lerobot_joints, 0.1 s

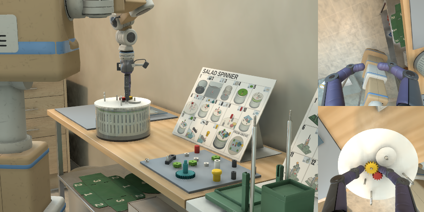R joints 93 21 -118 60 -66 15 -53, 496 -288 159, 2 0 -100, -100 -9 -2, 33, tips 0 -24 146, 0 25 146. L joints 106 6 -120 63 -73 27 -105, 481 177 252, -2 1 -100, 32 -95 -2, 26, tips 0 22 130, 0 -21 130. Torso joints 634. Base. Camera -1320 -586 500, 97 9 -21, 9 -100 -1
{"right_j1.pos": 93.4, "right_j2.pos": 20.7, "right_j3.pos": -118.4, "right_j4.pos": 60.1, "right_j5.pos": -66.2, "right_j6.pos": 14.7, "right_j7.pos": -53.0, "right_grip.pos": 26, "right_thumb_x.pos": 0.0, "right_thumb_y.pos": -24.3, "right_thumb_z.pos": 145.5, "right_index_x.pos": 0.0, "right_index_y.pos": 25.4, "right_index_z.pos": 146.0, "left_j1.pos": 106.2, "left_j2.pos": 5.6, "left_j3.pos": -120.2, "left_j4.pos": 62.6, "left_j5.pos": -72.6, "left_j6.pos": 27.3, "left_j7.pos": -104.6, "left_grip.pos": 21, "left_thumb_x.pos": 0.0, "left_thumb_y.pos": 21.9, "left_thumb_z.pos": 130.2, "left_index_x.pos": 0.0, "left_index_y.pos": -20.8, "left_index_z.pos": 130.0, "t1.pos": 634.5, "forward.pos": 0.0, "left.pos": 0.0, "turn_left.pos": 0.0}

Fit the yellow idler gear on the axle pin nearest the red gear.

{"right_j1.pos": 93.4, "right_j2.pos": 20.8, "right_j3.pos": -118.3, "right_j4.pos": 60.2, "right_j5.pos": -66.2, "right_j6.pos": 14.7, "right_j7.pos": -53.0, "right_grip.pos": 34, "right_thumb_x.pos": 0.0, "right_thumb_y.pos": -30.3, "right_thumb_z.pos": 145.5, "right_index_x.pos": 0.0, "right_index_y.pos": 29.4, "right_index_z.pos": 146.0, "left_j1.pos": 106.2, "left_j2.pos": 5.6, "left_j3.pos": -120.2, "left_j4.pos": 62.7, "left_j5.pos": -72.6, "left_j6.pos": 27.2, "left_j7.pos": -104.6, "left_grip.pos": 21, "left_thumb_x.pos": 0.0, "left_thumb_y.pos": 22.5, "left_thumb_z.pos": 129.6, "left_index_x.pos": 0.0, "left_index_y.pos": -21.1, "left_index_z.pos": 130.2, "t1.pos": 634.5, "forward.pos": 0.0, "left.pos": 0.0, "turn_left.pos": 0.0}
